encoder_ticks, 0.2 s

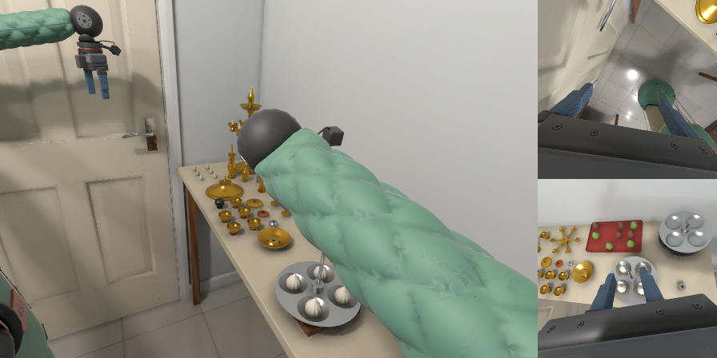R joints 130 71 -100 140 -101 86 73, 576 -298 258, 68 -5 -74, -7 -100 0, 39. L joints 13 117 11 111 124 -102 24, 511 557 359, 0 0 -100, 0 -100 0, 110. Torso joints 494. Base. Camera 161 -530 521, 69 60 -40, 68 -73 6
3529,2855,913,3646,899,3021,2884,39,2197,3374,2173,3306,3456,888,2318,110,494,0,0,2048

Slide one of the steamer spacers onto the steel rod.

3513,2962,918,3640,945,2887,2621,39,2196,3373,2172,3306,3454,888,2318,110,495,0,0,2048
